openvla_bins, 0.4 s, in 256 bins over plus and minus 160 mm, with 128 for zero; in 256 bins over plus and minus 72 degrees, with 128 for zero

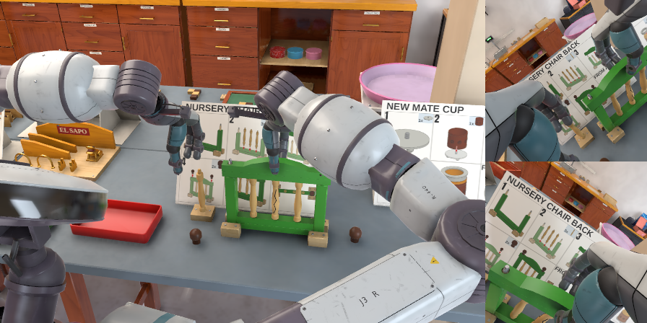R 82 -1 1147, 2 85 53, 19 -53 83, 31, tips 21 33 153, 34 85 154, 9 84 154. L -135 -6 1101, 2 85 52, -36 50 -79, 50, tips 21 -23 153, 34 -93 155, 9 -93 154. Camera 1634, -2 -85 -53

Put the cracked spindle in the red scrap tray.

128 130 129 128 128 128 47 129 132 126 127 128 127 128 127 127 128 128 128 128 128 128 108 128 128 128 128 128 128 128 128 128
